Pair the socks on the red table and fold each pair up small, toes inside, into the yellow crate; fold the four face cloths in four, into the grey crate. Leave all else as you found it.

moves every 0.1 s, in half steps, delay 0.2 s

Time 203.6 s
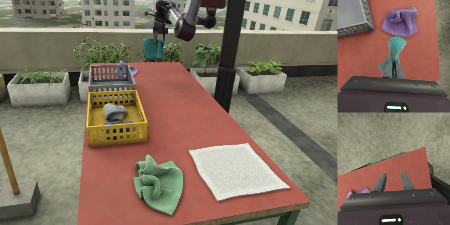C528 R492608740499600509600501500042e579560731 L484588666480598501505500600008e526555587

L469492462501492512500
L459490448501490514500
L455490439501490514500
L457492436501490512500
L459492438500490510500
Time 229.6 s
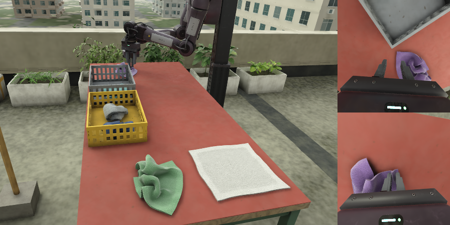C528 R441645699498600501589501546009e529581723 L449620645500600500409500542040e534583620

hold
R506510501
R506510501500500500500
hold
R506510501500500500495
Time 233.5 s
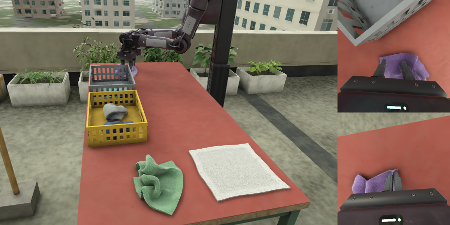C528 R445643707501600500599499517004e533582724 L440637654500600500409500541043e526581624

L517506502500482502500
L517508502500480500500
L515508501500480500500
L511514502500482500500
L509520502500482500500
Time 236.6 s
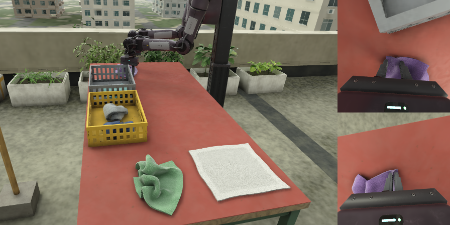C528 R445643707501600500599499517004e533582724 L445645655499600500401499514033e531582624

L506508499500500500490
L506508499498500500490
L505506497498500499504
hold
L506508499500500498497
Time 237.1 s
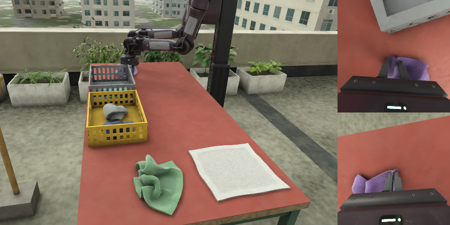C528 R445643707501600500599499517004e533582724 L445645655499600500401499514026e531582624

hold
hold
hold
L504506499500498500490
hold
L506508499500500498497
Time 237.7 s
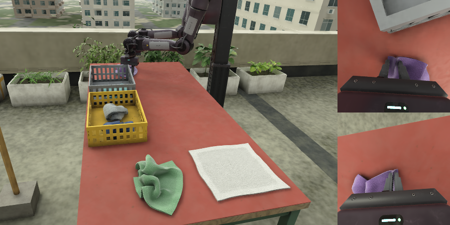C528 R445643707501600500599499517004e533582724 L445645655499600500401499514023e530582624

hold
hold
hold
L506506499500500500492
hold
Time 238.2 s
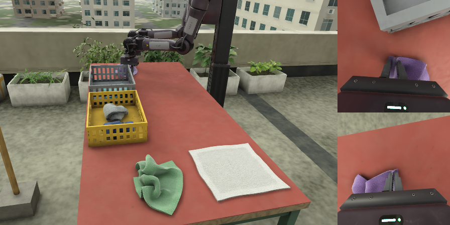C528 R445643707501600500599499517004e533582724 L445645655499600500401499514017e530582624

L506508499
hold
L506508499500500498497
hold
L506506499
hold
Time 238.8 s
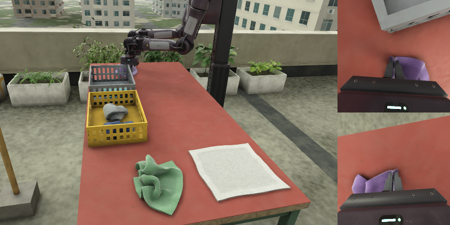C528 R445643707501600500599499517004e533582724 L445645655499600500401499514006e530582624

L506508499
L506508499500500498490
hold
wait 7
R502488500500508502500 L506494499500496500500
R502474501499514504500 L504476499500490502500
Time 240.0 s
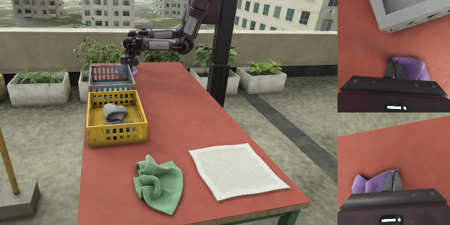C528 R445643707501600500599499517004e533582724 L445645655499600500401499514005e530582624

R503456503499520504500 L501452498501486504500
R504440507499524506500 L500432500501486504500
R504432509500522508500 L497426503501492506500
R506432509500518510500 L493426504502500508500
R507430513502516510500 L490428509502506510500
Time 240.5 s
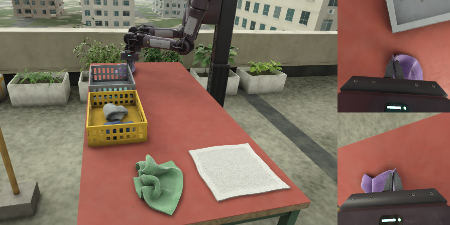C528 R445634707497600500600503503004e535583726 L445636655497600500400497505004e531582622

R508430517502514510500 L487428513500510510500
R508430519500512508500 L487430515500510510500
R510432516500510508500 L488432517500510510500
R509444512502508508500 L489444513500508508500
R506460509501506504500 L492462510501506504500
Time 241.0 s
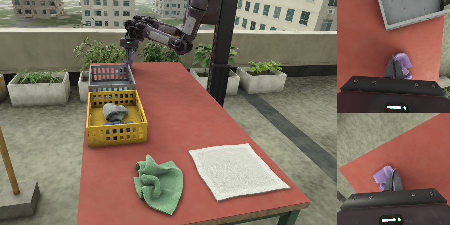C528 R446615711488599501599512489004e537583733 L442616658489599502401489511004e528582620

R503478505 L497480505
hold
R502498500500500502500 L501498498500500502500
hold
R502500500
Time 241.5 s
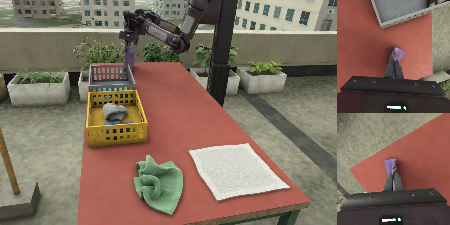C528 R448606714485599502598515485004e536583737 L440607660486599503402485515004e524581620

R502494500 L502496500
R502482500e498484492 L502484500e499484504
R500466500e500466492 L502466500e499466504
R502454500e497456497 L502452500e497456503
R504446499e492456500 L504446499e494456501
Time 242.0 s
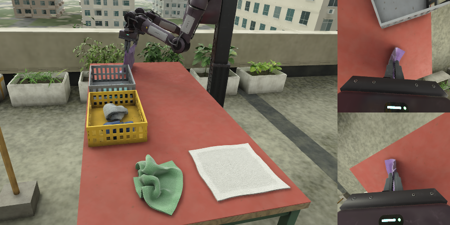C528 R448604714485599502598515485004e537582737 L440605660485599503402485515004e525579620

R502452500e494458499 L502452500e494458501
R502458500e496460499 L502458500e497458503
R502460500e498460499 L502460500e499460502
R502462500e498460499 L502462500e499460502
R502462500e498460499 L502462500e499460502
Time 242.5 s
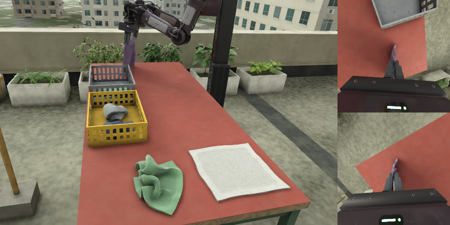C528 R448591714485599502598516485004e536570737 L440592660485599503402485515004e524568620

R504466499e499460496 L502466500e500460502
R502478500e501466496 L502478500e503466503
R501492498
hold
R502498500
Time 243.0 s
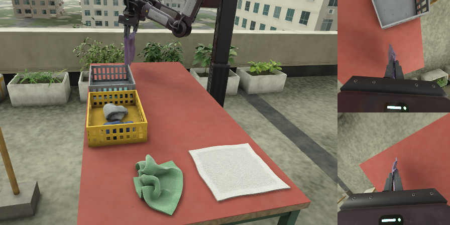C528 R448582714485599502598515485004e537559736 L440583660485599503402485515004e525557620

hold
hold
hold
hold
hold
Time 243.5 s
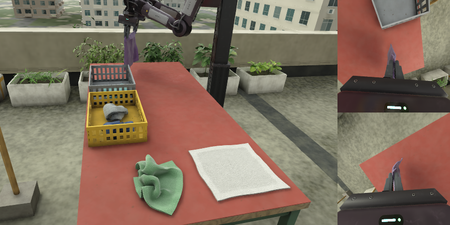C528 R447582714485599502598516485004e537559736 L440583660485599503402485515004e525557620

hold
hold
hold
hold
hold
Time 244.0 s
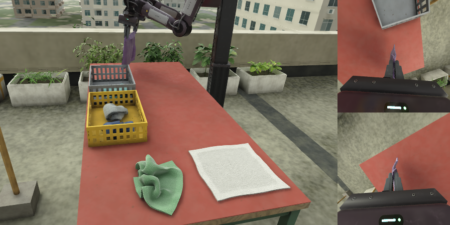C528 R447582714485599502598516485004e537559736 L440583660485599503402485515004e525557620

hold
hold
hold
hold
hold
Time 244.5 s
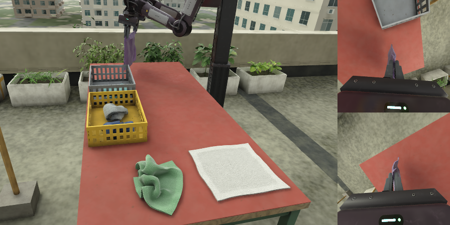C528 R447582714485599502598516485004e537559736 L440583660485599503402485515004e525557620

hold
hold
hold
hold
hold
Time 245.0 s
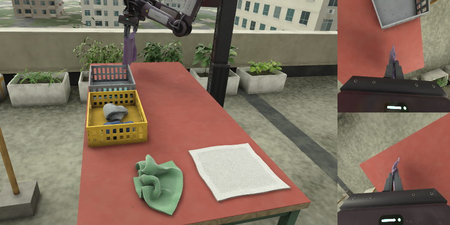C528 R447582714485599502598516485004e537559736 L440583660485599503402485515004e525557620

hold
hold
hold
hold
hold
